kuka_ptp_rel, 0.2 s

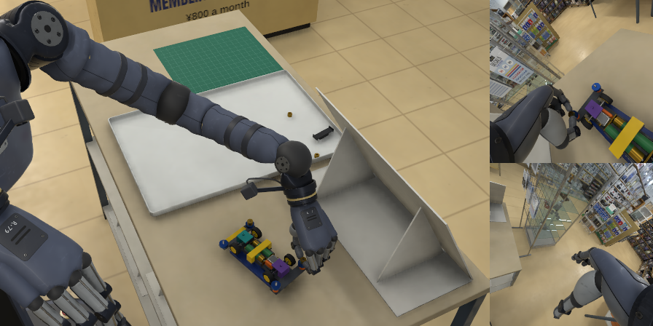R joints 112 52 -75 118 84 -97 65, 473 -189 468, 0 0 -100, 100 0 0, 96, tips 15 -12 123, 21 106 124, 4 106 125, -13 107 122, -28 104 102. L joints 32 35 -28 77 61 -62 -31, 604 265 44, 0 0 -100, -75 66 0, 4, tips 19 -33 106, 18 -60 107, 6 -44 73, -10 -42 64, -22 -40 59. Torso joints 735. Base. Camera 789 -417 1010, -30 65 -70, 91 42 0

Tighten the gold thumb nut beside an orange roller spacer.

L: GRIP(0.0)
L: SET_thumb({thumb_x -1.0, thumb_y -4.3, thumb_z -0.9})
L: SET_index({index_x 0.6, index_y 5.3, index_z -1.3})
